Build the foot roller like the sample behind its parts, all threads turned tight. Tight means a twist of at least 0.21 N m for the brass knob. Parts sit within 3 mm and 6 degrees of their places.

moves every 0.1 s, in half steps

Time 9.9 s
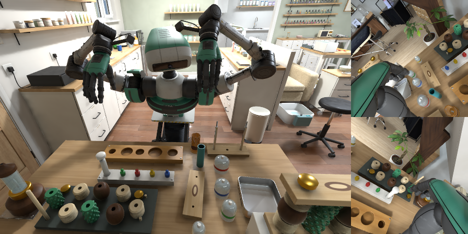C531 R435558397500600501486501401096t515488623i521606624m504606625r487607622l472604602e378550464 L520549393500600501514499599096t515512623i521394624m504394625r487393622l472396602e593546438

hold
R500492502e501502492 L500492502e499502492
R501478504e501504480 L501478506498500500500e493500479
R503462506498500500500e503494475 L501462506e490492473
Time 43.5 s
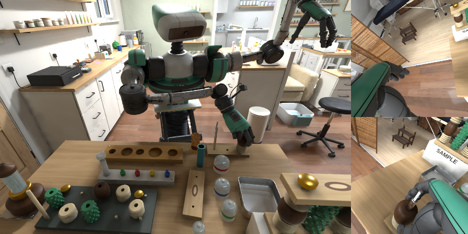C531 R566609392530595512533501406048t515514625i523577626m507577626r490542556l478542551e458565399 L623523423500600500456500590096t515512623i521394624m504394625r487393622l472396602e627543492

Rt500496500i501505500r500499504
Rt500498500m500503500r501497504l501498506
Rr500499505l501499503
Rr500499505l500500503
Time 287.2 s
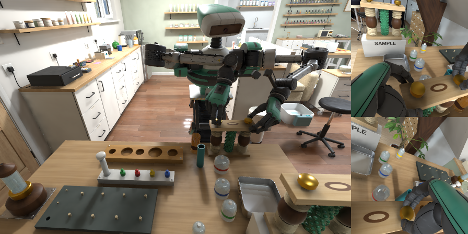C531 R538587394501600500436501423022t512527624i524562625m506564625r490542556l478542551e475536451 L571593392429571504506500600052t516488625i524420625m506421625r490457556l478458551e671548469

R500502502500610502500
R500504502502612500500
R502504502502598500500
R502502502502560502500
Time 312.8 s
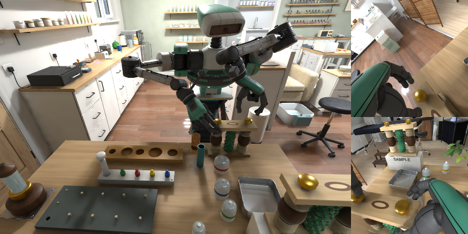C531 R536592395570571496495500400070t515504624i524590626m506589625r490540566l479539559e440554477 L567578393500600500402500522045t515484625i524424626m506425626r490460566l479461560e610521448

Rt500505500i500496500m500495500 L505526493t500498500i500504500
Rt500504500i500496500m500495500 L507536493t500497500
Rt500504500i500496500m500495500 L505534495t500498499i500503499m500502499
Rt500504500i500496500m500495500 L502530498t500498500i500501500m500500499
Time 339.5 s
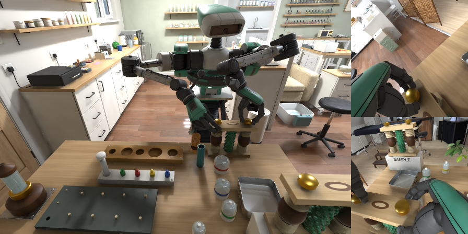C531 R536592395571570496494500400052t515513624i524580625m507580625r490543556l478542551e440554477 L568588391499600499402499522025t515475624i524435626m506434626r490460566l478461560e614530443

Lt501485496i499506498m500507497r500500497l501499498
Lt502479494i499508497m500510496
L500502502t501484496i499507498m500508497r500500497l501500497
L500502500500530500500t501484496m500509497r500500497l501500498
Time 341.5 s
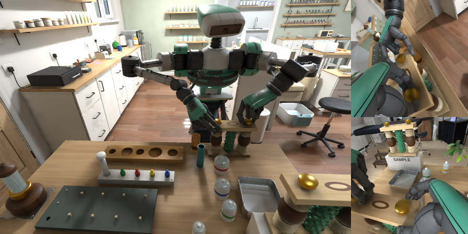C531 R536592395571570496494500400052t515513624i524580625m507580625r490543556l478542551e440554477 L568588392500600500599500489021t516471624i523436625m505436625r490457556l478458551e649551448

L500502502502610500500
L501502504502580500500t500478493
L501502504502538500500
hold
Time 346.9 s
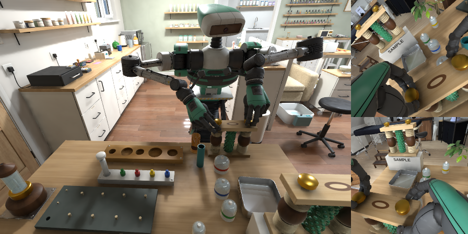C531 R536592395571570496494500400052t515513624i523580625m507580625r490543556l478542551e440553477 L568589392500600501508499600021t516472624i524437624m505436625r490459557l478459552e649535452

L500504500502610500500r500499499
L502502500502610502500
L502502502502610502500
L502502502502610502500t499478493r499498499
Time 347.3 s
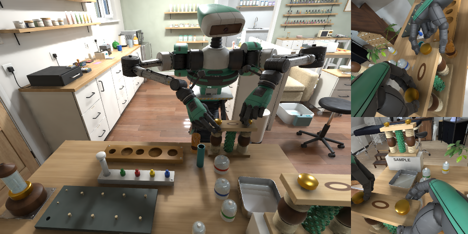C531 R536592395571570496494500400052t515513624i523580625m507580625r490543556l478542551e440553477 L568589392501600500581499558021t516472624i524437625m505435625r490458556l478458551e656544454

Rt501530494m500484496 L502504502502610502500
L502504502504610499500
L500504502504612499500
L500504502504612499500
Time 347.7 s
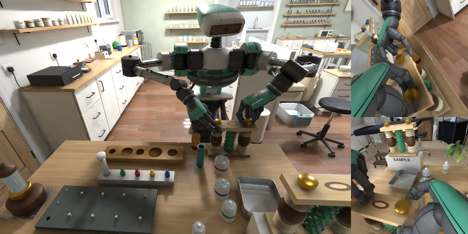C531 R536592395571570496494500400052t515513624i523580625m507580625r490543556l478542551e440553477 L568589392501600499599499485021t515472624i524436625m505435625r489457556l478458551e646552447

L501504504504592499500
L501504504504552499500
hold
hold
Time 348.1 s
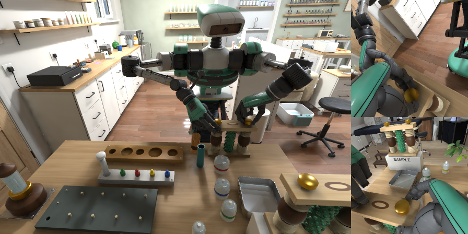C531 R536592395571570496494500400052t515513624i523580625m507580625r490543556l478542551e440553477 L568589392500600499584500446021t515472624i524437624m505435625r489457556l478458551e635553442

hold
Lt500488497i499505499m500507498
L500502502504500498500t500499500i500501500m500501500
Lt500501500i500499500m500499500
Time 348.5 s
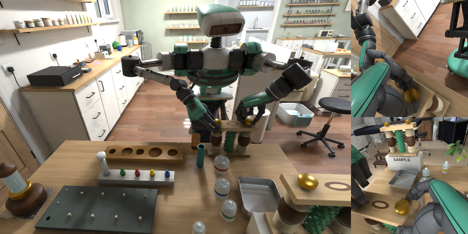C531 R536592395571570496494500400052t515513624i523580626m507580625r490543556l478542551e440553477 L568589392500600500584500446022t515473624i524436625m505435625r489457556l478458551e634553442

L500504502504494498500t500501500i500498500m500498500
L500504502502460498500t500501500i500498500m500498500e540496515
L498500500500420498500t500502500i500497500m500498500
L500500500500398500500t501506500i500493500m500495500r500501502l500501501
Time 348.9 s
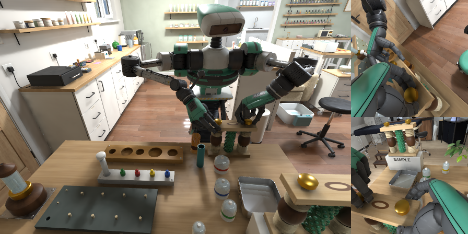C531 R536592395571570496494500400052t515513624i523580626m507580625r490543556l478542551e440553477 L568589392501600500598499479028t514475624i524433625m505432625r489457556l478458551e641552445

L500498500502394502500t501506500i500492500m501494500r500502506l501502505e578484542
L500498500502394502500t501504500i500495500m501494500r500501504l500501504
L498498500500394500500t500501500r501503504l500501503
L498498500498396500500r501502504l500500502e530458528
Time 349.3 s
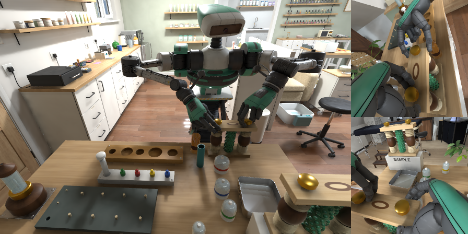C531 R536592395571570496494500400052t515513624i523580626m507580625r490543556l478542551e440554477 L568589392501600502591499542039t515480624i524427625m506426625r490459561l478460555e655548452

L498498500498398502500
L500498498500398502500m500501500r500500502l501500502
L500496498500396500500r499499502l501501503e470458490
L498496498500394500500
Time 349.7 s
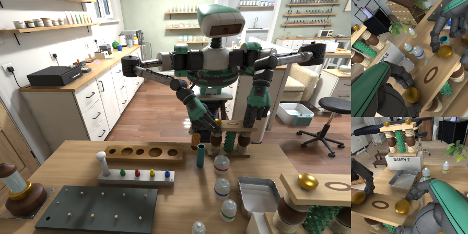C531 R536592395571570496494500400052t515513624i523580626m507580625r490543556l478542551e440554477 L568589392499600502541499591039t515480624i524427625m506426625r490460565l479461558e654540454

L498496498498394500500
L500498500500394500500r500500501e427472467
L500498500500394500500
L500498500500394498500e409482467
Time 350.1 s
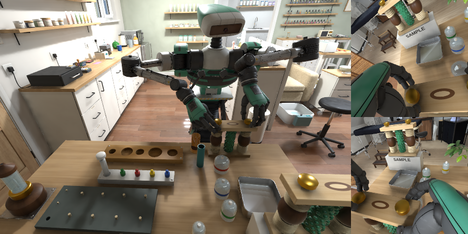C531 R536592395571570496494500400052t515513624i523580626m507580625r490543556l478542551e440553477 L568588391498600499460500592039t515480624i524427625m506426625r490460566l479461559e641534448

L500500502502400498500
L500498502502432498500
L498500502502470500500
hold
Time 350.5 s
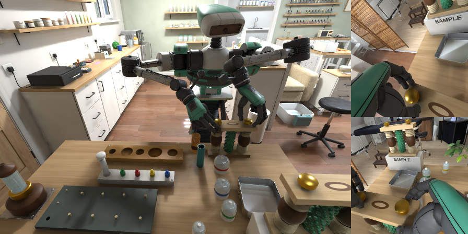C531 R536592395571570496494500400052t515513624i523580626m507580625r490543556l478542551e440553477 L568588391498600499428500569039t515480624i524427625m506426625r490460566l479461559e628533444

hold
Lt500498500m500501500
L500498502t500496500i500504500m500504500
L501498504502500498500t500496500
Lt500496500m500504500
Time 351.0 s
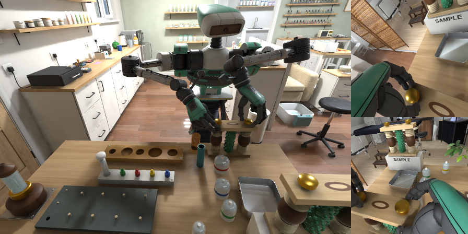C531 R536592395571570496494500400052t515513624i523580626m507580625r490543556l478542551e440553477 L568588392499600499428499569034t515478624i524429625m506429625r490460566l479461559e628533444

Lt500496500i500503500m500504500
Li500503500m500504500
Lt500496500m500504500
Lt500502500i500503500m500504500
L500500500t500502500i500503500m500499500
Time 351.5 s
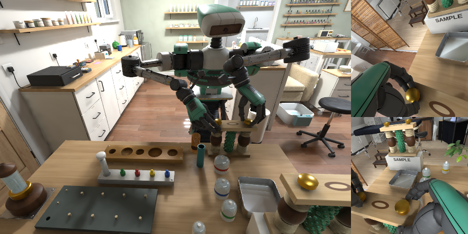C531 R536592395571570496494500400052t515513624i523580626m507580625r490543556l478542551e440553477 L568588392500600500428500569026t515475624i524434625m506434625r490460566l479461559e628533444

L500502500i500503501
L500502502500504500500t500494499i499500500m500502499
L500502500500536500500t501485497i499504499m500507498r500500497l500499498
L500500500500574500500t502480495i499507497m500510497l501500497
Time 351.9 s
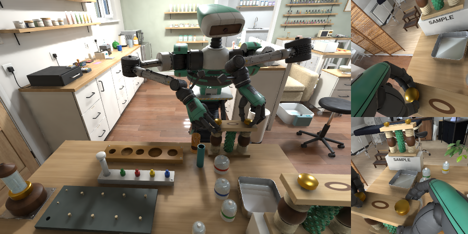C531 R536592395571570496494500400052t515513624i523580626m507580625r490543556l478542551e440553477 L568589392500600500440499580022t515472624i524435625m506435625r490460565l479461558e630533444

L502500500500598500500t501483495r500500497l501500497
L502500500500604500500t501481494i499508497m500509496r500500497l501499498
L500502500500606500500t501479493i498508497m499510496r500500497l501500498
L500502500500606500500t500478493i498509498m499511496r500500497l500500498
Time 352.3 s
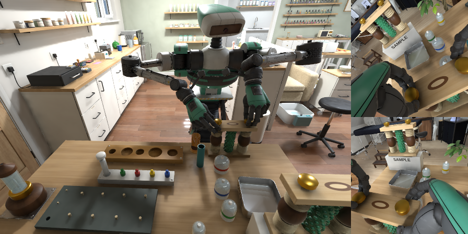C531 R536592395571570496494500400052t515513624i523580626m507580625r490543556l478542551e440553477 L568589392500600501500499600021t516472624i524436624m506436624r490460562l479460555e647538450

L500502500500604502500r500500497l500500498
L500502500500604502500l500500498
L500504502500606500500i499509497r500499497l500499498
L500504502502606500500
